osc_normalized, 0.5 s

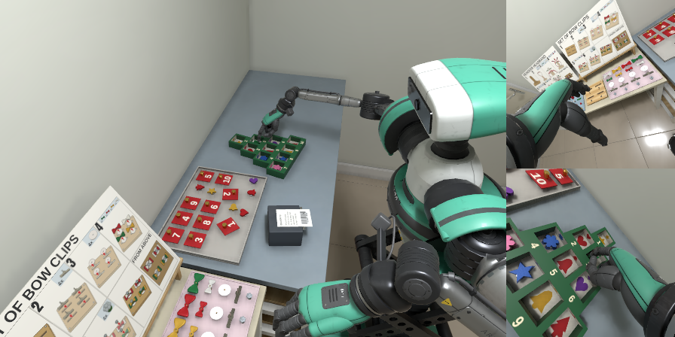R 463 -611 54, -14 0 -99, 99 4 -14, 0, tips 32 78 95, 28 110 122, 5 40 64, -10 37 59, -22 38 55. L 364 379 360, -1 0 -100, -100 1 1, 96, tips 15 12 123, 21 -106 124, 4 -106 125, -13 -107 122, -28 -104 102. Base. Camera 446 653 928, 6 -76 -64, -100 -8 0

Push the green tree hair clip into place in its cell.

[-0.004, -0.003, -0.120, 0.000, 0.000, 0.000, 1.00, 0.000, 0.000, 0.000, 0.000, 0.000, 0.000, 0.000, 0.000, 0.000, 0.000, 0.000, 0.000, 0.000, 0.000, 0.000, 0.000, 0.000, 0.000, 0.000, 0.000, 0.000, -1.00, 0.000, 0.000, 0.000, 0.000, 0.000, 0.000, 0.000, 0.000, 0.000, 0.000, 0.000, 0.000, 0.000, 0.000, 0.000, 0.000, 0.000, 0.000]
